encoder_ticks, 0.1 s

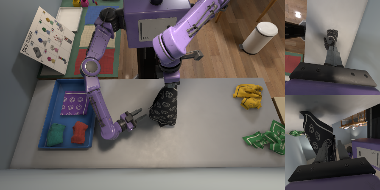R joints 81 27 60 49 37 -113 -85, 518 -114 922, -49 84 -24, -86 -51 0, 34. L joints 143 -8 46 55 109 122 87, 513 3 1244, 2 17 -98, 100 -4 1, 2. Torso joints 775. Base. Camera 786 -124 1757, -42 2 -91, 8 100 -1
2973,2358,2730,2604,2468,760,1077,34,3680,1953,2576,2676,3290,3437,3039,2,775,0,0,2048

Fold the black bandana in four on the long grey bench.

2986,2374,2723,2655,2447,803,1055,34,3681,1953,2576,2677,3290,3437,3040,0,775,0,0,2048
